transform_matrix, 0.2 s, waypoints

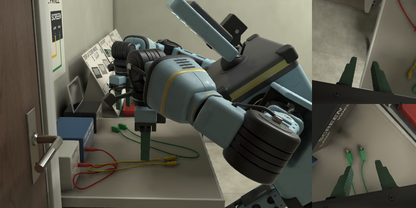R 514 -191 900, 1 -1 -100, -60 -80 0, 46. L 422 321 945, 0 0 -100, -1 -100 0, 31. Base. Camera 414 1058 1289, -2 -96 -29, -100 1 2
right matrix: 0.801 -0.598 0.005 0.514 -0.598 -0.801 -0.008 -0.191 0.009 0.004 -1.000 0.900; gripper: 0.046
left matrix: 1.000 -0.007 0.001 0.422 -0.007 -1.000 0.001 0.321 0.001 -0.001 -1.000 0.945; gripper: 0.031
base: 0.000 0.000 0.000

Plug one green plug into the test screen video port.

right matrix: 0.801 -0.598 0.006 0.523 -0.598 -0.801 -0.008 -0.190 0.010 0.003 -1.000 0.898; gripper: 0.024
